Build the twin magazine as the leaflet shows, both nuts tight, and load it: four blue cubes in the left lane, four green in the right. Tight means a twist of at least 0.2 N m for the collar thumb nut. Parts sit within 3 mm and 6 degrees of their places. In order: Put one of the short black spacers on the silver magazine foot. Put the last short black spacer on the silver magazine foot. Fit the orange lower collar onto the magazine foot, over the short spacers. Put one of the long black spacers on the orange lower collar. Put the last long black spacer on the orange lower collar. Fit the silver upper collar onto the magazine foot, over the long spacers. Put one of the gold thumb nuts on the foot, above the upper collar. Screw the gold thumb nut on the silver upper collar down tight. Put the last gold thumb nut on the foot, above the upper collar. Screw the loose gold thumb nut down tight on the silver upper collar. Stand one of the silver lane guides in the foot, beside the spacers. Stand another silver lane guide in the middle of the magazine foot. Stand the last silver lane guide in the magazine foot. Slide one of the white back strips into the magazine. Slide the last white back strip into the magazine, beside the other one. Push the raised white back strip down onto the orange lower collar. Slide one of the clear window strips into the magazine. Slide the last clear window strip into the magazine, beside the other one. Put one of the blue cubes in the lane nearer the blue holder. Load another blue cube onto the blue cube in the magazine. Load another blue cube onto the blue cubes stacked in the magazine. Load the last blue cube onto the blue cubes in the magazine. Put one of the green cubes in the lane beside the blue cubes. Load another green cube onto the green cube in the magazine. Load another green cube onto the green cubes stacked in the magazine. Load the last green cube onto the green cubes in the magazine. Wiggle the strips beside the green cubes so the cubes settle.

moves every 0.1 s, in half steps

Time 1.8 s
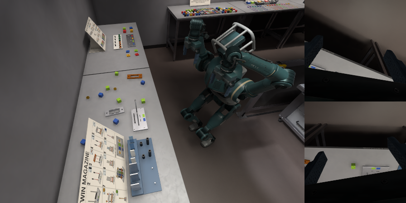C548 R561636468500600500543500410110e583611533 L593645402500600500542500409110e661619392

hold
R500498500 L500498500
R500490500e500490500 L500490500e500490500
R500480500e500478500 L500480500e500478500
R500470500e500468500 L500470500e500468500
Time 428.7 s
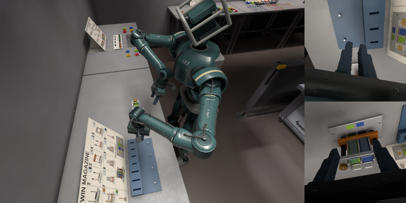C548 R498680415466594493517500402060e476603475 L481688348500600498401501517012e544627309

R500500500
hold
hold
hold
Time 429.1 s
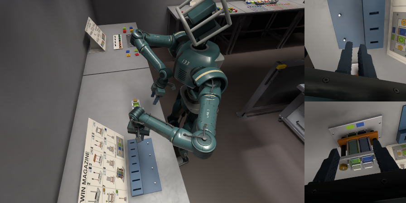C548 R498680415466594494518500402060e476603475 L481688348500600498401501517012e544627309

hold
hold
hold
hold
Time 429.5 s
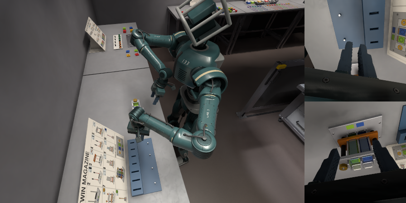C548 R498680415466594494517500402060e476603475 L481688348500600498401501517012e544627309

done
